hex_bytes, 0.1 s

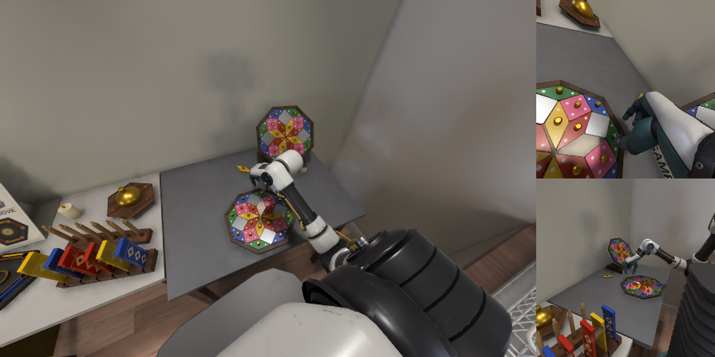R -25 582 448, -3 100 1, -78 -3 63, 18, tips 15 24 125, 15 70 126, 6 44 74, -10 41 66, -22 39 60. Base. Camera 1435, 2 76 65, 100 -2 0

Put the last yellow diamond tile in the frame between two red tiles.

7EB86D8068027EF8EBD05800800800800800800800800800800800800800800800800800800
